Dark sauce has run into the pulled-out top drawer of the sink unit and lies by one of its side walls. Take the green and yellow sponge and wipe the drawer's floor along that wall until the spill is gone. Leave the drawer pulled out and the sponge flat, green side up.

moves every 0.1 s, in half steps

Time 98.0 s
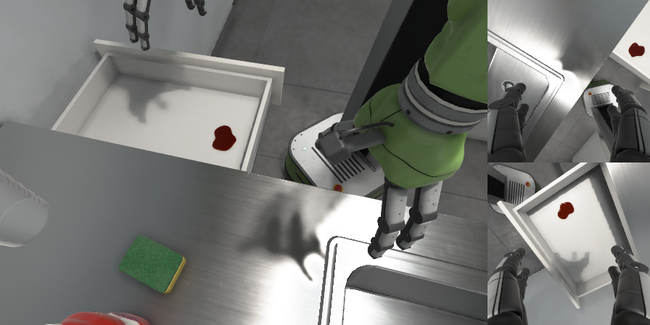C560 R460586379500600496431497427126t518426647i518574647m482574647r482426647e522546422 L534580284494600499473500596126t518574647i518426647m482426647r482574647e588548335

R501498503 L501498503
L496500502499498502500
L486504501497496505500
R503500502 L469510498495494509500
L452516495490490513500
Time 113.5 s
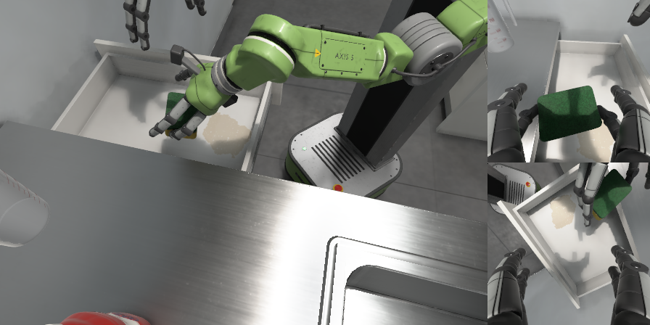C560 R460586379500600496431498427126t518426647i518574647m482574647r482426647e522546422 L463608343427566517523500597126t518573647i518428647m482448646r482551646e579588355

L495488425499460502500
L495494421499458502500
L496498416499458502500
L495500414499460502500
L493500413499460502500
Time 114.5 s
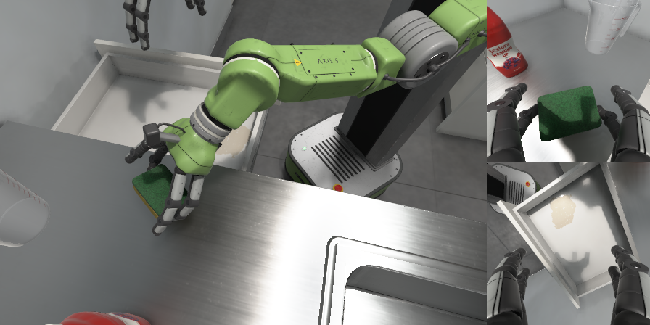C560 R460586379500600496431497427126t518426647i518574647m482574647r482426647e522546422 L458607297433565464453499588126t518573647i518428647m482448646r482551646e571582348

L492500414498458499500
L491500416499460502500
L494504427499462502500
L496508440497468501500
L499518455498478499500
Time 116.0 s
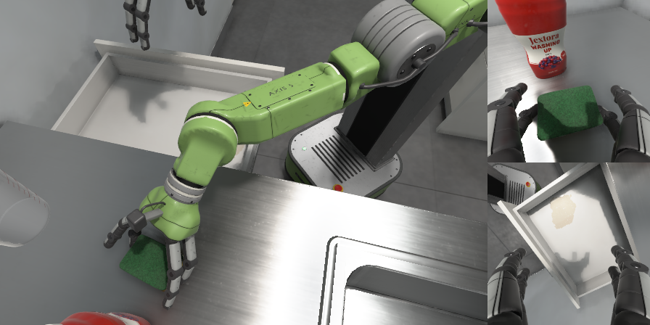C560 R460586379500600496431498427126t518426647i518574647m482574647r482426647e522546422 L455620268451564441423500563126t518573647i518428647m482448646r482551646e556570338

hold
Lm500495501r500505501
hold
Lm500495501r500505501
Lm500495501r500505501
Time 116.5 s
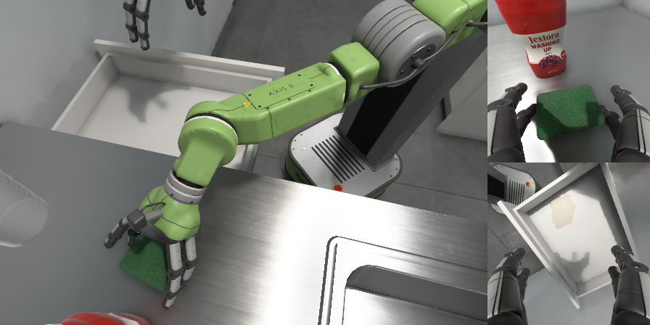C560 R460586379500600496431498427126t518426647i518574647m482574647r482426647e522546422 L455621269451564441423500563126t518573647i518428647m482443647r482556647e556570338

Lm500495501r500506501
Lm500494500r500506500
Lm500494500r500506500
Lm500493500r500507500
Lm500494500r500506500
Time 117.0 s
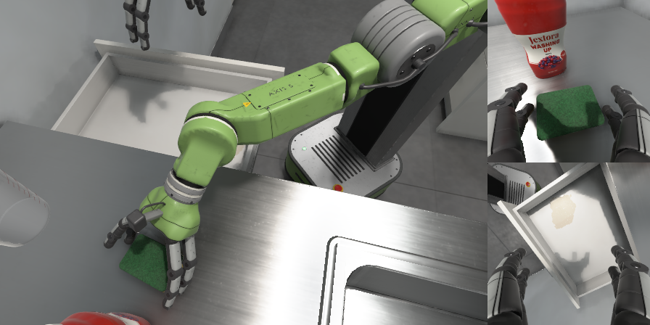C560 R460586379500600496431498427126t518426647i518574647m482574647r482426647e522546422 L455621268451564441423500563126t518573647i518428647m482433648r482567648e556570338

Lm500494499r500507499
Lm500496499
hold
L503496502
Re495498497 L506484506e500506500
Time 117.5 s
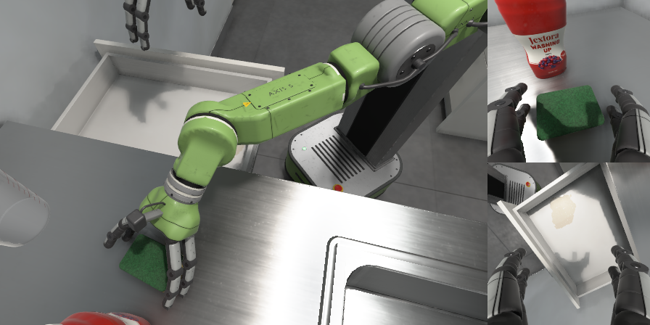C560 R460586379500600496431498427126t518426647i518574647m482574647r482426647e522546422 L455620269451564441423500563126t518573647i518428647m482428647r482572647e556570338

L510470511e506510506
L518452517501500498500e515512511
L524434523
L531428534
L535424544
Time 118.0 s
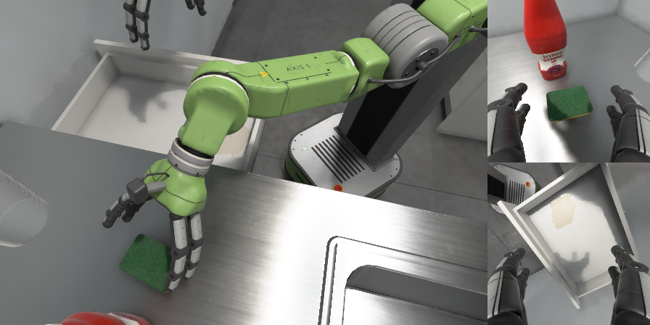C560 R460586379500600496431498427126t518426647i518574647m482574647r482426647e523546422 L461606275451565441423500564126t518573647i518428647m482428647r482572647e561575342

L541424549
L541428549
L537440543
L531450534
L521466524
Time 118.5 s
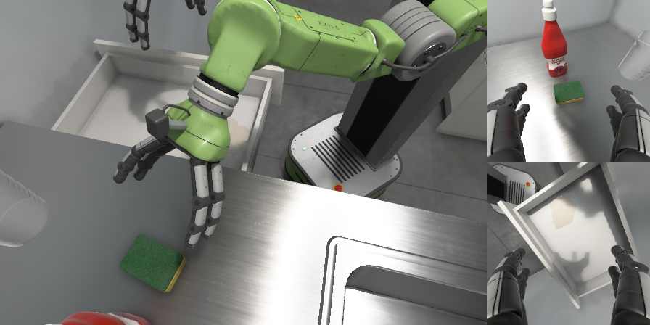C560 R460586379500600496431498427126t518426647i518574647m482574647r482426647e522546422 L470590286451564441423500564126t518573647i518428647m482428647r482572647e568577348

L512480514
L506490506
L503496502
hold
hold
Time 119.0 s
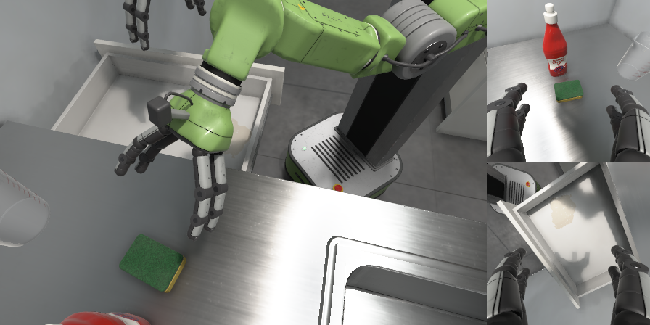C560 R460586379500600496431498427126t518426647i518574647m482574647r482426647e522546422 L470589287452565441423500563126t518573647i518428647m482428647r482572647e568577349

hold
hold
hold
hold
hold
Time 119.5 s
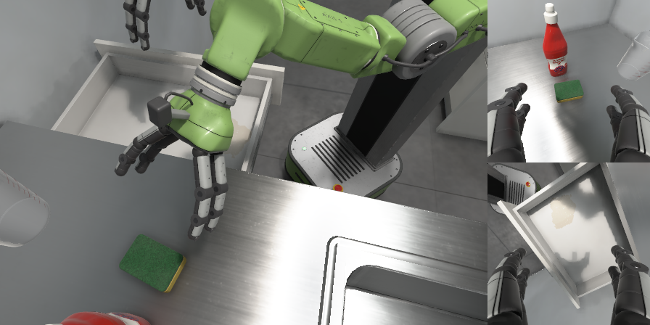C560 R460586379500600496431498427126t518426647i518574647m482574647r482426647e522546422 L470589287452565441423500563126t518573647i518428647m482428647r482572647e568577349

hold
hold
hold
hold
hold
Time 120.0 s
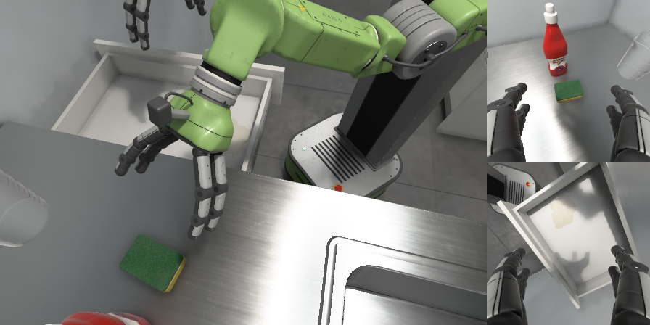C560 R460586379500600496431498427126t518426647i518574647m482574647r482426647e522546422 L470589287452565441423500563126t518573647i518428647m482428647r482572647e568577349

hold
hold
hold
hold
hold
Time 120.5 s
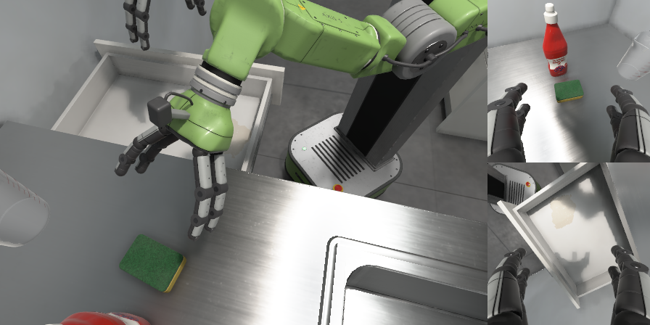C560 R460586379500600496431498427126t518426647i518574647m482574647r482426647e522546422 L470589287452565441423500563126t518573647i518428647m482428647r482572647e568577349

done
